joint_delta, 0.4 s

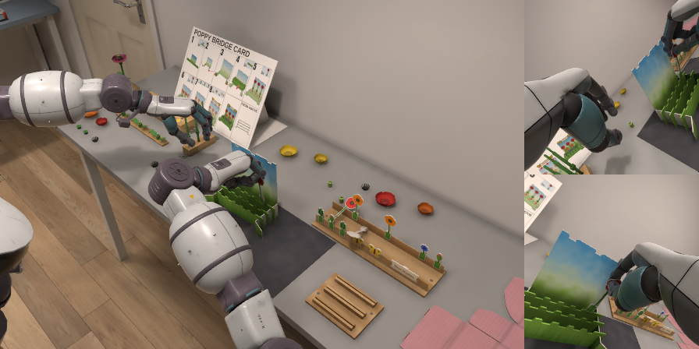R joints 98 3 -68 109 -2 -102 65, 738 227 133, 50 1 -87, 86 5 50, 0, tips 28 76 140, 30 90 156, 8 54 93. L joints 69 95 -34 113 95 -28 -2, 708 484 148, 36 -14 -92, -86 33 -38, 26, tips 22 -34 153, 30 -81 155, 5 -81 154. Torso joints 289. Base. Camera 322 -577 922, 37 67 -64, 85 -52 -4

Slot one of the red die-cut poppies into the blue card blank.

R523503517479584515438500t501504498i500497499m500500500 L500499499499500500499499t500500500m500500500 B500500500
